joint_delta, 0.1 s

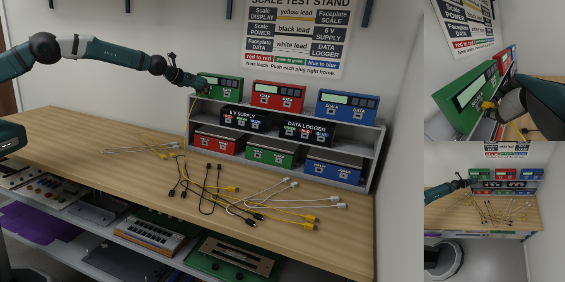R joints -49 55 50 14 63, 594 668 296, -3 78 -62, 100 6 2, 3, tips 15 35 124, 15 60 126, 7 45 63. Torso joints 638. Base. Camera 1155 -462 584, -38 85 -37, 90 43 5

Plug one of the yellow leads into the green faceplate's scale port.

R498492541431550497t503527488i505471487m499500501 B500500500
